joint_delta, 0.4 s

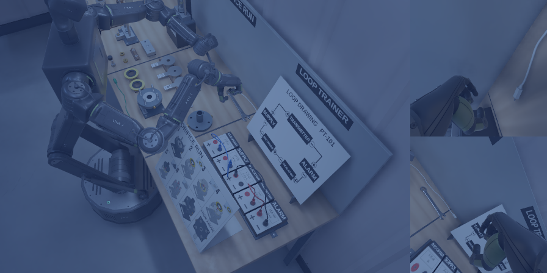R joints 73 36 -51 93 49 -84 7, 611 -196 289, 22 -26 -94, 86 50 6, 16, tips 17 25 106, 17 69 108, 6 44 74, -10 40 66, -22 40 59. L joints 78 29 -99 74 34 -103 64, 565 329 100, -31 62 -72, -87 -49 -5, 16, tips 17 -25 106, 17 -69 108, 6 -44 74, -10 -40 66, -21 -39 60. Torso joints 458. Base. Camera 412 -1055 1294, 6 56 -82, 99 -11 -1

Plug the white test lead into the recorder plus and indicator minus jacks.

R499500500500499502500501t500500500i500500500m500500500r500500500l500500500 L468422488374515509516501t500501500i500501499m500500500r500500501l500500499 T501 B500500500
